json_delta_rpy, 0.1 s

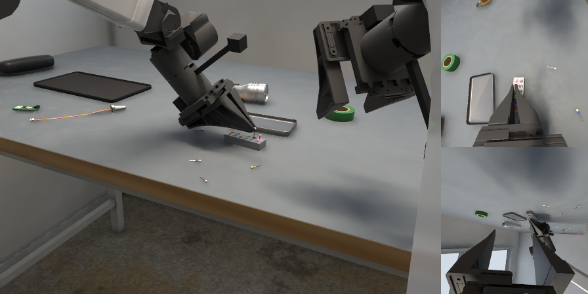R 630 -68 911, 45 68 -57, -84 54 -2, 75. L 656 105 836, 31 -57 -76, -95 -22 -23, 3. Camera 101 -252 1085, 73 55 -40, 61 -79 3

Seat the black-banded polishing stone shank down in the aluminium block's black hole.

{"right": {"position": {"x": 0.0, "y": 0.1, "z": 0.0}}, "left": {"position": {"x": 0.0, "y": 0.1, "z": 0.0}, "grip": 0.02}}
